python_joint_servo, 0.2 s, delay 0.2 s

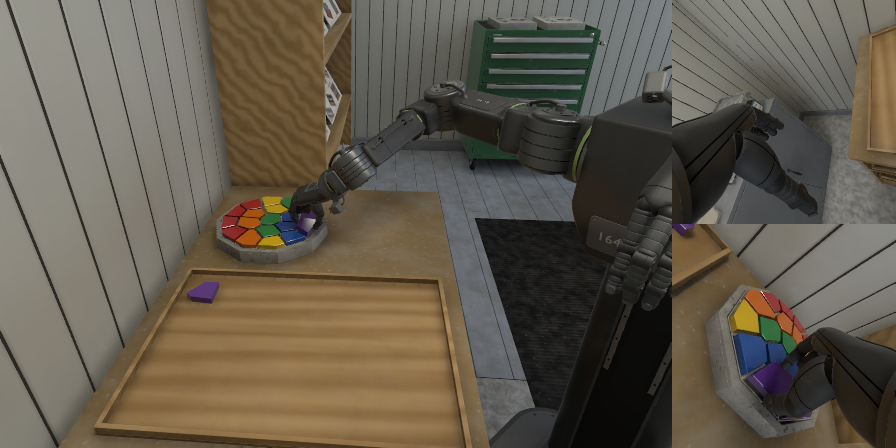R joints 96 112 -110 119 32 -73 76, 316 -617 55, -10 -23 -97, 52 -84 15, 21, tips 13 16 104, 13 61 105, 5 38 53, -9 35 47, -18 35 43. L joints 154 29 -113 120 107 -71 84, 409 43 340, 0 0 -100, -100 0 0, 81, tips 13 10 103, 18 -89 104, 3 -90 105, -11 -90 102, -24 -88 86. Torso joints 663. Base. Camera 838 131 586, -54 -67 -51, -77 64 -1
right.servo_j([1.673, 1.962, -1.926, 2.070, 0.561, -1.281, 1.319])
right.gripper.move(0.021)
right.move_thumb(0.013, 0.016, 0.104)
right.move_index(0.013, 0.061, 0.105)
right.move_middle(0.005, 0.038, 0.053)
right.move_ring(-0.009, 0.035, 0.047)
right.move_little(-0.018, 0.035, 0.043)
left.servo_j([2.692, 0.507, -1.978, 2.094, 1.859, -1.232, 1.457])
left.gripper.move(0.081)
left.move_thumb(0.013, 0.010, 0.103)
left.move_index(0.018, -0.089, 0.104)
left.move_middle(0.003, -0.090, 0.105)
left.move_ring(-0.011, -0.090, 0.102)
left.move_little(-0.024, -0.088, 0.086)
torso.move(0.663)
base.move(0.000, 0.000, 0.000)

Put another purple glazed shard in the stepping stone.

right.servo_j([1.667, 1.959, -1.940, 2.065, 0.551, -1.270, 1.333])
right.gripper.move(0.006)
right.move_thumb(0.014, 0.031, 0.102)
right.move_index(0.014, 0.046, 0.102)
